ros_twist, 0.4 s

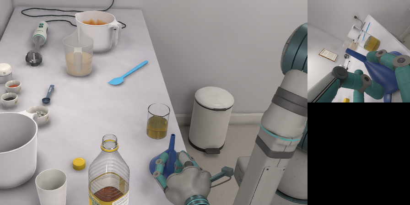R 349 -78 91, 8 -100 0, 0 0 -100, 42, tips 0 34 124, 25 14 179, -25 14 179. Camera 572 697 776, -16 -82 -55, -99 14 8

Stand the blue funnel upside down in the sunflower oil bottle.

twist: {linear: {x: 0.003, y: -0.064, z: -0.005}, angular: {x: 0.00, y: 0.00, z: 0.00}}
gripper: {position: 0.041}
thumb: {thumb_x: 0.000, thumb_y: 0.002, thumb_z: -0.002}
index: {index_x: 0.000, index_y: 0.000, index_z: 0.000}
middle: {middle_x: 0.000, middle_y: 0.000, middle_z: 0.000}
